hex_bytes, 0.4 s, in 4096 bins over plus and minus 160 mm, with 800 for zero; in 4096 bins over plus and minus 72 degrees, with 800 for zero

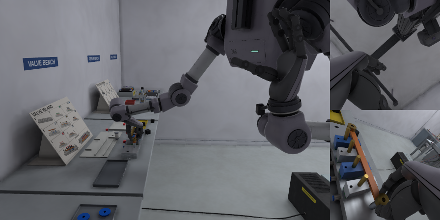R -164 461 1211, 0 100 0, 78 0 62, 18, tips 15 29 125, 22 63 125, 5 61 125, -12 43 56, -28 41 51. L 188 -28 506, -78 -62 -3, -62 78 -3, 96, tips 15 12 123, 26 -105 124, 5 -106 125, -16 -106 122, -40 -102 103. Base. Camera 545, 0 24 97, 100 -1 0

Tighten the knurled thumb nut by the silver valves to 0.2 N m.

7FC7FC7F47F7806A7FF70800800800800800800800800800800800800800800800800800800800800800000800800800800800800800800800800800800800800800800800800
